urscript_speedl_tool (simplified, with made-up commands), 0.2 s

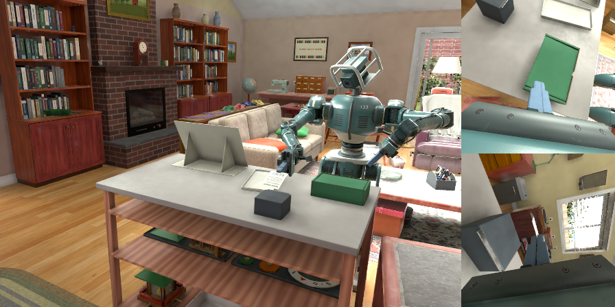R 211 440 1372, -49 17 -86, -7 -99 -15, 0. L 614 418 1444, -57 79 21, 33 -1 94, 0. Base. Camera 608, 0 26 97, 100 -2 0

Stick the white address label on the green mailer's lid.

right: speedl(in_tool([0.096, -0.015, -0.159, 0.00, 0.00, 0.00]), a=5)
right: rq_move(255)
left: speedl(in_tool([-0.002, 0.011, 0.088, 0.00, 0.00, 0.00]), a=5)
left: rq_move(255)
set_base([0.000, 0.000, 0.00])
